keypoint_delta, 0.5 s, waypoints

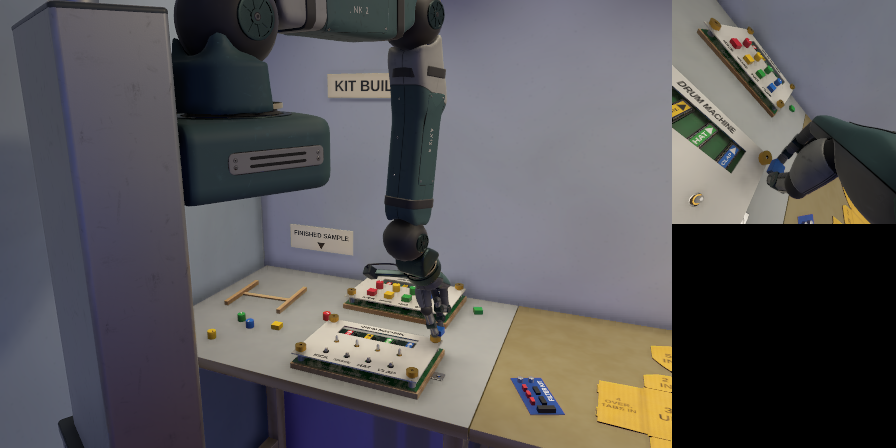R 193 474 980, 15 98 -9, 52 0 85, 7, tips 15 31 124, 16 61 125, 7 44 63. Base. Camera 550, 0 26 97, 100 1 0

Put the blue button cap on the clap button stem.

R410505436509499504499499494t501512497i502489497m500501499
